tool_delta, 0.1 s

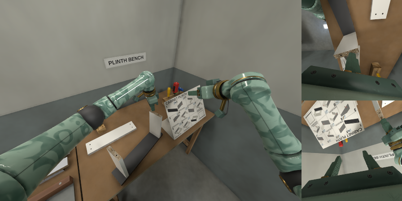R 225 265 409, -22 57 79, -96 -1 -27, 66. L 13 425 465, 15 99 6, -32 -1 95, 0. Base. Head 9 38. Camera 695, 0 61 79, 100 0 0

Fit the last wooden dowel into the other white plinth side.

R500499501500500500500 L502500515501501500500 B500500500 E501500
